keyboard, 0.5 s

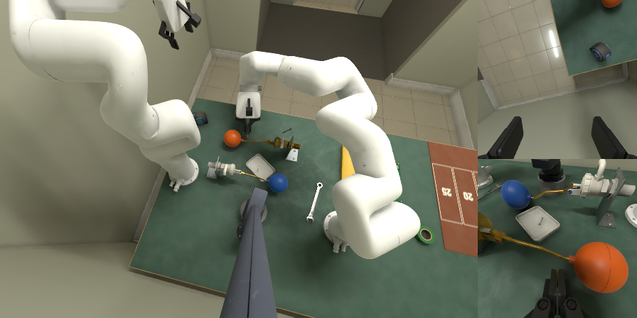R 38 722 440, -1 67 -74, -100 0 1, 2. L -214 494 700, 8 100 2, -47 6 -88, 89. Camera 783, 0 92 38, 100 0 0

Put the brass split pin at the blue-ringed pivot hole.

R> a14 r29 s99 e9 x1
